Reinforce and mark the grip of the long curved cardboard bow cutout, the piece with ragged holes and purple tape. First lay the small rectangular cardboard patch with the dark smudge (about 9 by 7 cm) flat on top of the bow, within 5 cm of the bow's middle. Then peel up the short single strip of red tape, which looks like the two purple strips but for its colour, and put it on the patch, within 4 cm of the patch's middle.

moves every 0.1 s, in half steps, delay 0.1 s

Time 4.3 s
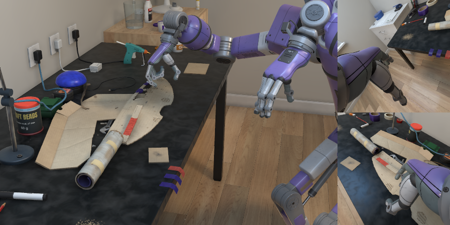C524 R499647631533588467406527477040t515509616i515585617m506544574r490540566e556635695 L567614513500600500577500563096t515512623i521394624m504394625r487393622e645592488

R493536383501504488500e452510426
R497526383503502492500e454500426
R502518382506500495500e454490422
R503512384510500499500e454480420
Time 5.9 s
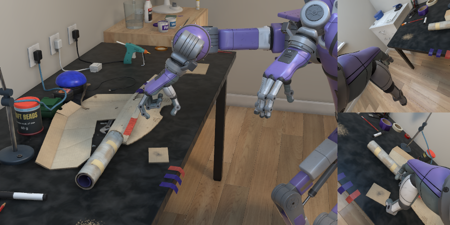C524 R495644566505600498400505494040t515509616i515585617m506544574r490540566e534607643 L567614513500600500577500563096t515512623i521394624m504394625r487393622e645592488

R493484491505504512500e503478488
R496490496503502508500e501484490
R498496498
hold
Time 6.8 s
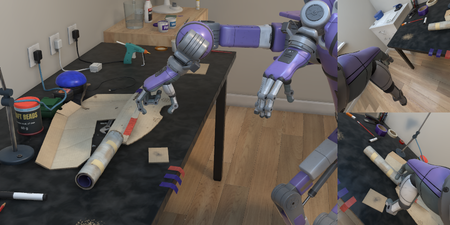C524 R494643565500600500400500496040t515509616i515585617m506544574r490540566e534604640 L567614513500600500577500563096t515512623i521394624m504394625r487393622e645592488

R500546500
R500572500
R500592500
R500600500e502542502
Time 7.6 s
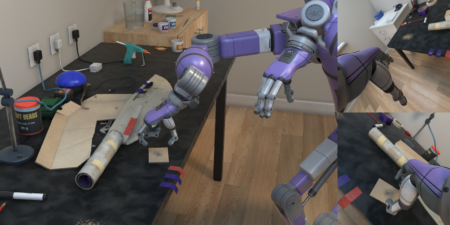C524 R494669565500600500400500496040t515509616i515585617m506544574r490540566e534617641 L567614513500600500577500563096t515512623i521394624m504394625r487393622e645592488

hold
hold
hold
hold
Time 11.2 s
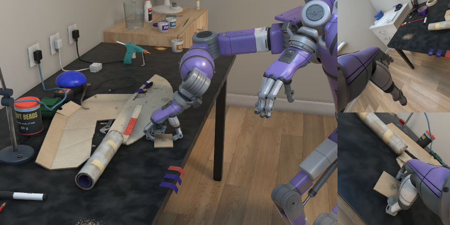C524 R498679590500600500400500497034t515514608i515582608m506544574r490540566e537621665 L567614513500600500577500563096t515512623i521394624m504394625r487393622e645592488

Rt500503502i500495502m500500498r500500499
Rm500500497r500500497
Rt500504502m500500497
Rm500500497r500500497
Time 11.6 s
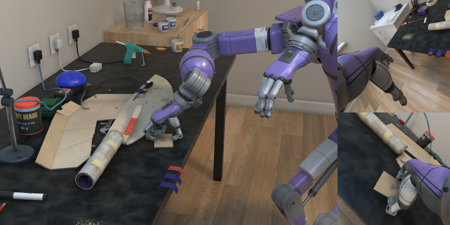C524 R498678590500600500400500497034t515513609i515580610m506544572r490540563e537621665 L567613513500600500577500563096t515512623i521394624m504394625r487393622e645592488

R500506502t500505501m500500497r500500497
R500498502
R500490502m500500497r500501497
R500480500
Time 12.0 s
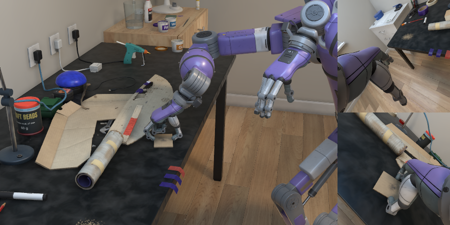C524 R498677591500600500400500497033t515514611i515580611m506544568r490541560e537620666 L567614513500600500577500563096t515512623i521394624m504394625r487393622e645592488

R500474500t500504499i501495499m500500497r500501498
R500472500
R500474500m500501498r500501498
R500478498
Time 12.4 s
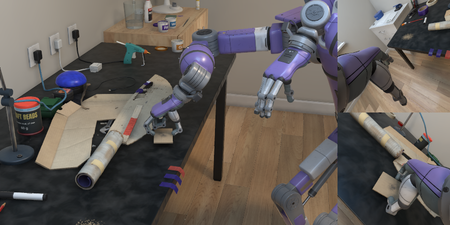C524 R498671591500600500400500497034t515513611i515580611m506544565r490542557e537618666 L567614513500600500577500563096t515512623i521394624m504394625r487393622e645592488

R500486498
hold
R500500500
hold
R500500502
R499494510500502500500e501490508
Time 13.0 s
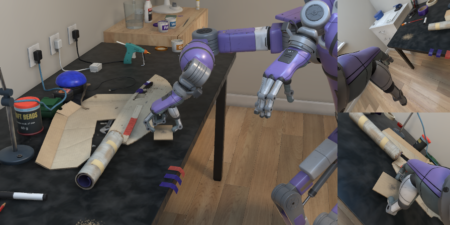C524 R498670591500600500400500497034t515513611i516580611m506545565r490542557e536618666 L567614513500600500577500563096t515512623i521394624m504394625r487393622e645592488

R496484520500502502500e503484516
R491468537500504504500
R487456557502508504500
R486452573502510506500
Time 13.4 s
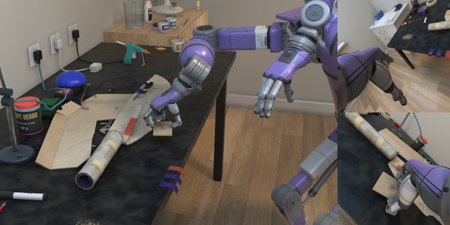C524 R497666596498600500400498500034t515513611i516580611m506545565r490542557e538614672 L567614513500600500577500563096t515512623i521394624m504394625r487393622e645592488

R485454587501512508500
R482464595501512508500
R480476599503514508500
R480490599503514508500e537490563
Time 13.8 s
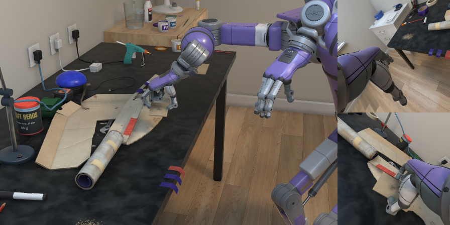C524 R493657617492600502401492509034t515513611i516580611m506545565r490542557e544612687 L567614513500600500577500563096t515512623i521394624m504394625r487393622e645592488

R480496601503514510500e541488564
R480502603503514510500
R482512603503514510500
R482526599503514508500
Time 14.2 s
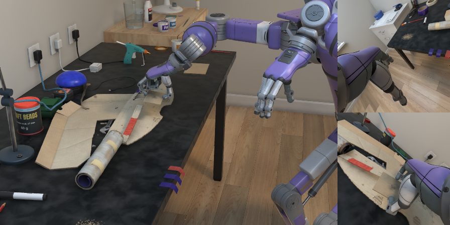C524 R489657638485599505403484519034t515513611i516580611m506545565r490542557e554611700 L567614513500600500577500563096t515512623i521394624m504394625r487393622e645592488

R484538593504510506500
R485546581502508506500
R488548569
R492538550500504502500
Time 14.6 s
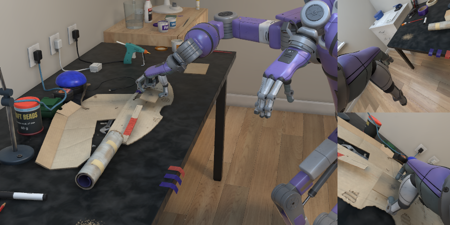C524 R486665654482598507405480525034t515513611i516580611m506545565r490542557e562611708 L567614513500600500577500563096t515512623i521394624m504394625r487393622e645592488

R496522530500502502500
R499510514
hold
hold
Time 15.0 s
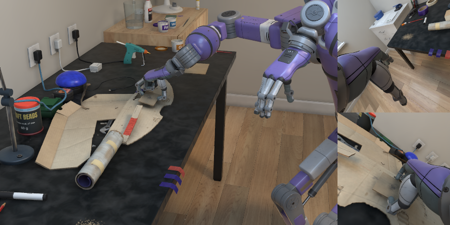C524 R485669660481598507406479526034t515513611i516580611m506545565r490542557e564611709 L567614513500600500577500563096t515512623i521394624m504394625r487393622e645592488

hold
R496506500
R494512502502500500500
R494516502
R494516502
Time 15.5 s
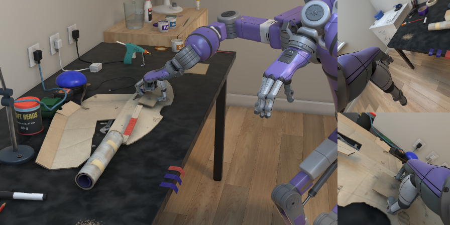C524 R484671660481598508406479525034t515513611i516580611m506545565r490542557e563612708 L567614513500600500577500563096t515512623i521394624m504394625r487393622e645592488

R496514502
R498512502
hold
hold
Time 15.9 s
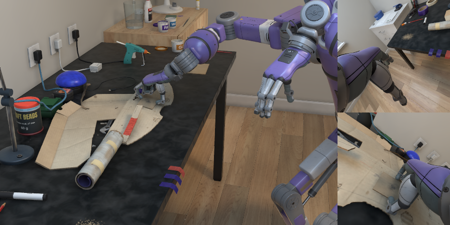C524 R484673660481598508406479525034t515513610i516580611m506545565r490542557e562612708 L567614513500600500577500563096t515512623i521394624m504394625r487393622e645592488

R500498500t500503500i500497500
R500494500t500501500i500499500
R502490498t500499501i500501501
R502488498t500498502i500502502
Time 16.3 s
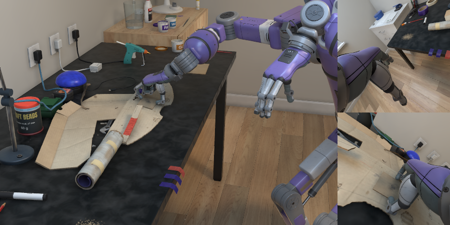C524 R484672660481598508406479525034t515513611i515580611m506545565r490542557e563612708 L567614513500600500577500563096t515512623i521394624m504394625r487393622e645592488

R502488500t500498504i500503504
R502486500t500494509i500506510m500499504r500499504
R504482498i500505508m500500506r500498506
R504478496m500500506r500498506
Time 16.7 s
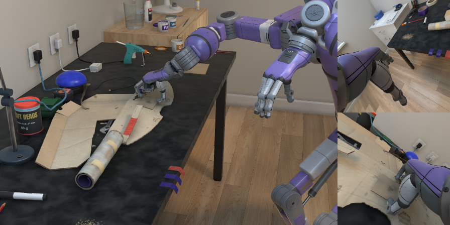C524 R484670660481598508406479526041t515509617i515586619m506544567r490542559e563612709 L567614513500600500577500563096t515512623i521394624m504394625r487393622e645592488

R506468496t500498502i500501501m500500505r500499505
R508460497m500499504
R510452497r500500502
R510454497
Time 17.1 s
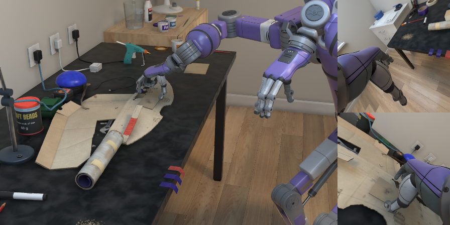C524 R486661659481598508406479525045t515506621i515588622m506543574r490540565e565610710 L567614513500600500577500563096t515512623i521394624m504394625r487393622e645592488

R506462496r500500501
R504474496
R502484498
hold
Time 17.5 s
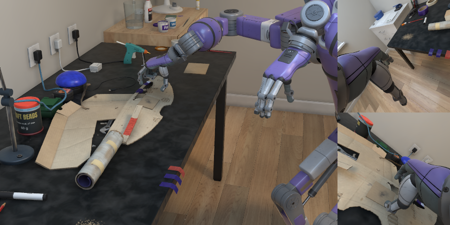C524 R487655659481598508406479525045t515506621i515588622m506543574r490540566e565609710 L567614513500600500577500563096t515512623i521394624m504394625r487393622e645592488

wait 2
Ri500501501m500500501
Rt501496502i501505503m500501512r500499505
Rt501489503i503508504m499511532r499502526
Rt501486503i505512503m498540547r498528551
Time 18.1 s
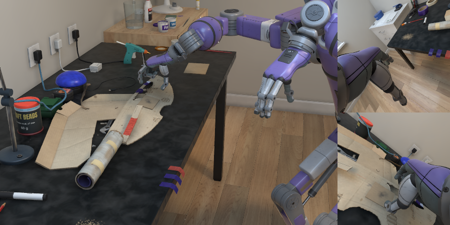C524 R487655659481598508406479525049t515504622i516592624m506543581r490539569e565609710 L567614513500600500577500563096t515512623i521394624m504394625r487393622e645592488

Rt501488501i505510501m498559538r498557550
Rt499492499m499552519r499559530
Rt499496499i501504499m500525503r499543506
Rm500510499
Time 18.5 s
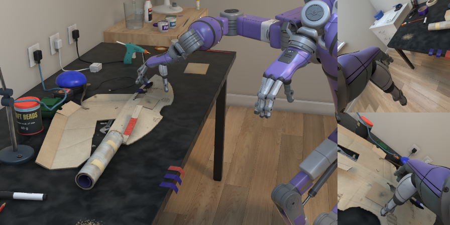C524 R487655659481598508406479525096t515488623i521602625m504603626r488598624e565609710 L567614513500600500577500563096t515512623i521394624m504394625r487393622e645592488

Rr500508498
R502500494t500506502i500494501m500496500r500496499
R507500483498500504500t500511501i500488501m500488500r500490499
R517502463495496508500t500512501i500488501r500489500
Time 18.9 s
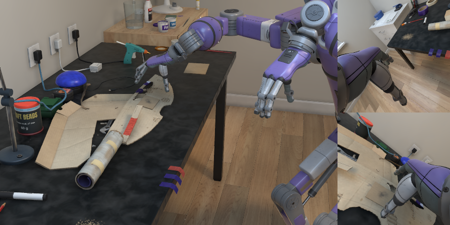C524 R488655658480598508406479525096t515490624i521601625m504602625r488602622e565610710 L567614513500600500577500563096t515512623i521394624m504394625r487393622e645592488

R529502438493492513500t500510500m500495500r500495500
R539504419491492517500t500504500i500499500r500494500
R544504405488490519500t500501500m500498500r500498500e468506473
R546504399488490521500t500502500m500499500r500496500
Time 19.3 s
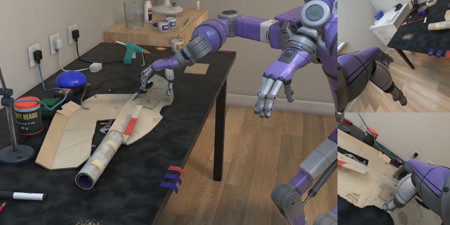C524 R495656642469595500407469522077t515502625i521593626m504594625r488592622e561611707 L567614513500600500577500563096t515512623i521394624m504394625r487393622e645592488

R546502399488488521500t500507500i500498500m500498500
R546506399490488521500t500502500i500497500m500496500
R544504399490490521500t500503500i500499500m500498500
R546506399488490521500t500498500e448532428
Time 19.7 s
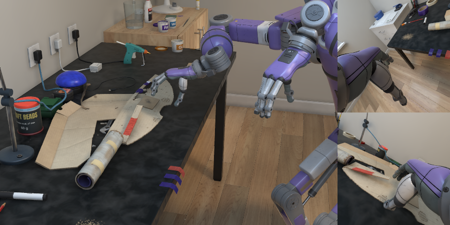C524 R503656620454588491412456517070t515505625i521590626m504590625r488590622e551616696 L567614513500600500577500563096t515512623i521394624m504394625r487393622e645592488

R546506397488488521500t500502500e450534418
R546504399488488521500t500499500i500498500m500499500e455536408
R544506399488490521500e460540400
R544506399488490521500e468542397
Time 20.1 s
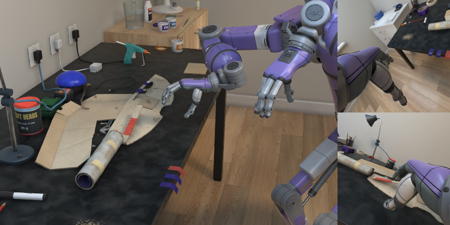C524 R512656599442579479418444515069t515505625i521590626m504590625r488590622e541623677 L567614513500600500577500563096t515512623i521394624m504394625r487393622e645592488

R546506399488488521500t500499500e478542394
R544506399488488521500e487540393
R542510399488488521500e495538393
R534518400490490521500
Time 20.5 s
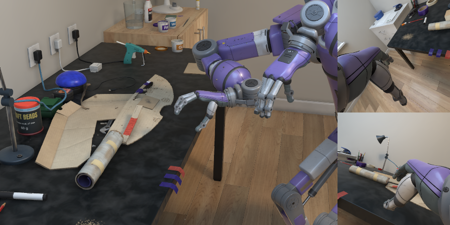C524 R521657577433567468427433514070t515505625i521589626m504590625r488590622e537632655 L567614513500600500577500563096t515512623i521394624m504394625r487393622e645592488

R524530400488488521500e521558415
R508548404488488521500e535578441
R489564415488488521500e545586462
R478572426490490519500
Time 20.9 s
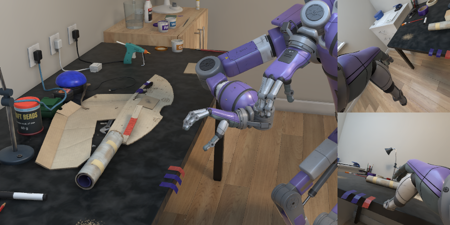C524 R523666557426553459437424514070t515505625i521589626m504590625r488590622e544646640 L567614513500600500577500563096t515512623i521394624m504394625r487393622e645592488

R473572436491490517500
R476560448493492513500
R482542468495494510500
R487524483
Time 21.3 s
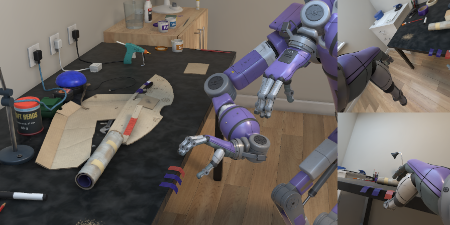C524 R518677546423543452444418515070t515505625i521589626m504590625r488590622e549653633 L567614513500600500577500563096t515512623i521394624m504394625r487393622e645592488

hold
hold
hold
R492504503t500502500i500499500m500497500r500497500
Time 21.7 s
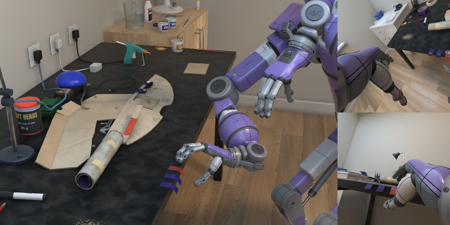C524 R517679545424543452445418515070t515505625i521589626m504590625r488590622e550654632 L567614513500600500577500563096t515512623i521394624m504394625r487393622e645592488

R486506505t500504500i500497500m500495500r500495500
R477508506m500495500r500495500
R471506508t500504500i500497500m500495500r500495500
R471504508t500504500i500497500m500495500r500495500e492490505
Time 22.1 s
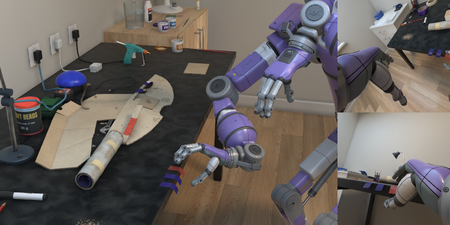C524 R514680546424543452445418515063t515508625i521587626m504585625r488585622e549653633 L567614513500600500577500563096t515512623i521394624m504394625r487393622e645592488

R477504506i500496500m500495500r500495500
R486500505t500504500m500495500r500495500
R494496502t500504500i500496500m500495500r500495500
R502488498t500504500i500496500m500495500r500495500
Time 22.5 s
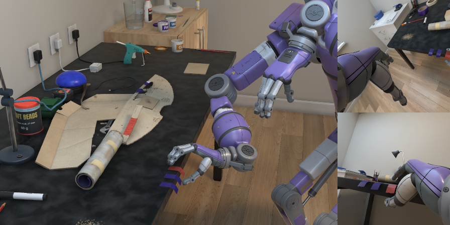C524 R510680547424543452445418515054t515512625i521583626m504579626r488579622e548652634 L567614513500600500577500563096t515512623i521394624m504394625r487393622e645592488

R508486499t500504500i500496500m500495500r500495500
R510484499500502496500t500504500i500495500m500495500r500495500
R510484497501504490500t500504500i500495500m500495500r500495500
R508482495501508484500t500504500i500494500m500495500r500495500
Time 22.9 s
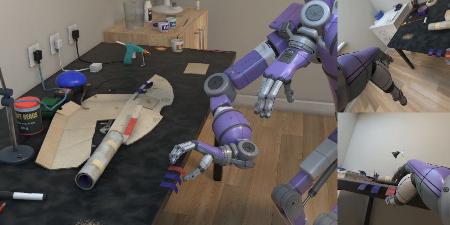C524 R512677546424545453442420516042t515517625i520576626m504572626r488572622e548651634 L567614513500600500577500563096t515512623i521394624m504394625r487393622e645592488

R506480496502510478500t500504500i501494500m500495500r500495500
R502482496502510474500t500505500i501494500m500494500r500495500
R500484498502510472500t500505500i500494500m500494500r500495500e493486491
R500488496504510472500t500505500i500494500m500494500r500495500
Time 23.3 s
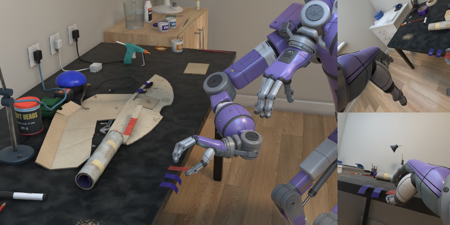C524 R513674546429557458432429519031t515522625i521570626m504566626r488567622e547649633 L567614513500600500577500563096t515512623i521394624m504394625r487393622e645592488

R498488496504508472500t500505500i500493500m500494500r500495500
R496492498504508474500t500505500i500493500m500494500r500495500
R496494500504508474500t499506500i500493500m500494500r500495500
R498498500506508476500t499506500i500493500m500494500r500495500
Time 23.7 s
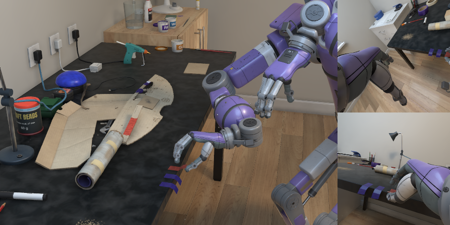C524 R513673546441573464419445522016t515528625i521561626m504558626r488560622e546648631 L567614513500600500577500563096t515512623i521394624m504394625r487393622e645592488

R498498500506506478500t500506500i500493500m500494500r500495500
R500498498503504482500t500506500i500493500m500494500r500495500
R502500498503502486500t500506499i500493499r500495500e497490492
R504502498503502490500t500506499r500495500
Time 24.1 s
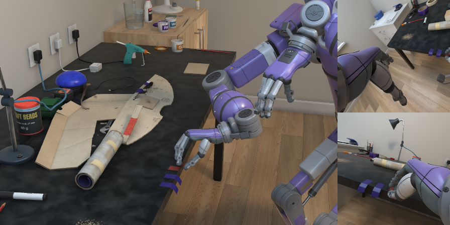C524 R513673546450581469413456524001t515536625i521553626m504551626r488554622e546647629 L567614513500600500577500563096t515512623i521394624m504394625r487393622e645592488

R504502498t500506499
Rt501500500m500498499r500497500
Rt501503499i499497499m500497498r500496500
Rt501505498i499495498m500496498
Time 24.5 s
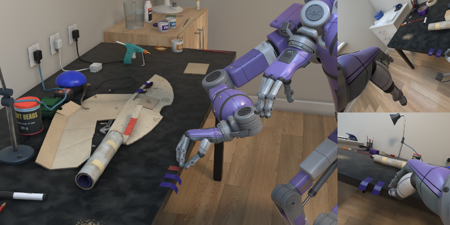C524 R513673545452582469413457524000t515537624i521551625m504551626r488550622e546646629 L567614513500600500577500563096t515512623i521394624m504394625r487393622e645592488

Rt500506498
R498496500t500506498
R496490502
R494484502
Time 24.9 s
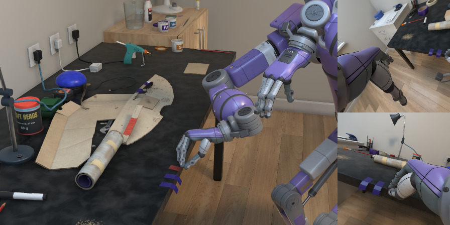C524 R513673545452582469413457524000t515538624i521550625m504550625r488547622e546646629 L567614513500600500577500563096t515512623i521394624m504394625r487393622e645592488

R494478502
R492472501
R490466503
R490464503
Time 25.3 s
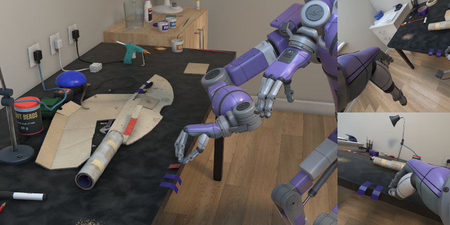C524 R512668546452582469413457524000t515538624i521550625m504550625r488547622e544644629 L567614513500600500577500563096t515512623i521394624m504394625r487393622e645592488

R494466502
R496472502e492482499
R496478502
R498488502
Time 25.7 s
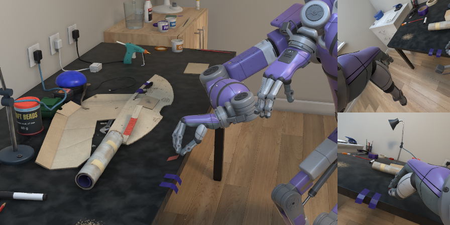C524 R510661546452582469413457524000t515538624i521550625m504550625r488547622e543640629 L567614513500600500577500563096t515512623i521394624m504394625r487393622e645591488

hold
hold
hold
hold
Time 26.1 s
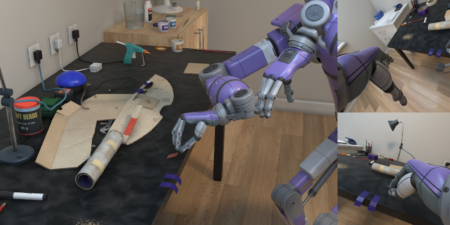C524 R510660546452582469413457524000t515538624i521550625m504550625r488547622e543640629 L567614513500600500577500563096t515512623i521394624m504394625r487393622e645592488

hold
hold
R497494510
R494486524
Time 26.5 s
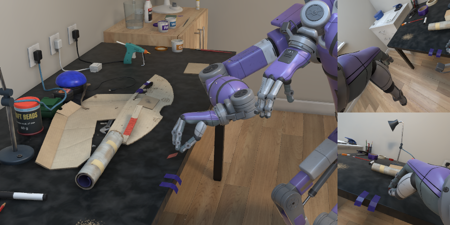C524 R510660547452582469413457524000t515538624i521550625m504550625r488547622e543640630 L567614512500600500577500563096t515512623i521394624m504394625r487393622e645592488

R490474549500500502500
R486468569502500504500e481484565
R483466589502500504500e481480583
R480470599502502504500e486480595
